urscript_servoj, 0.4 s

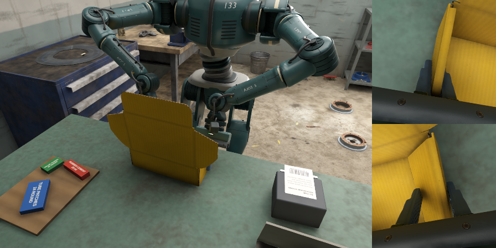R joints 92 30 -122 103 66 -54 87, 474 -114 51, 28 5 -96, -5 -100 -7, 42. L joints 85 28 -122 105 38 -59 101, 486 106 27, 52 -2 -85, -4 -100 0, 9. Torso joints 447. Base. Camera 1086 275 592, -78 -31 -55, -37 93 0
servoj([1.6055, 0.5157, -2.1213, 1.7926, 1.1579, -0.9412, 1.5263]) # right
rq_move(158) # right
servoj([1.4812, 0.4837, -2.1358, 1.8327, 0.6606, -1.0211, 1.7582]) # left
rq_move(233) # left
set_torso([0.447])
set_base([0.000, 0.000, 0.0000])

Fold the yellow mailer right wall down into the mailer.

servoj([1.5483, 0.4909, -2.1859, 1.8698, 0.7330, -1.0301, 1.8363]) # right
rq_move(197) # right
servoj([1.4492, 0.4787, -2.1405, 1.8092, 0.6154, -1.0115, 1.7751]) # left
rq_move(237) # left
set_torso([0.449])
set_base([0.000, 0.000, -0.0003])
